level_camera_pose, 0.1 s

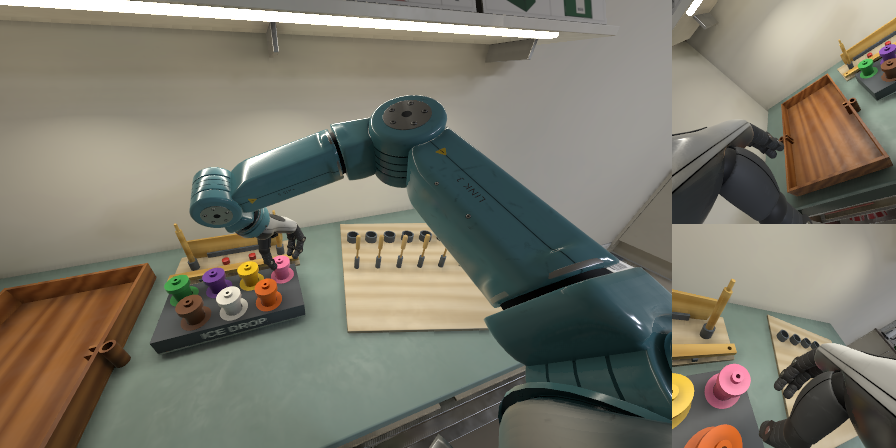R -120 344 386, 0 100 -1, 64 1 77, 38, tips 15 20 124, 24 73 125, 6 74 125. L -485 188 -104, 0 100 0, 62 0 -79, 96, tips 15 12 123, 21 -106 124, 4 -106 125. Base. Head -38 33. Camera 503, 0 54 84, 100 0 0
R470586347500600499564501577038t500500500i500500500m500500500 L379547224500600500562500421096t500500500i500500500m500500500 B500500500 E500500

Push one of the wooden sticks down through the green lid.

R481584354500600499557501582029t501504500i499498499m500497500
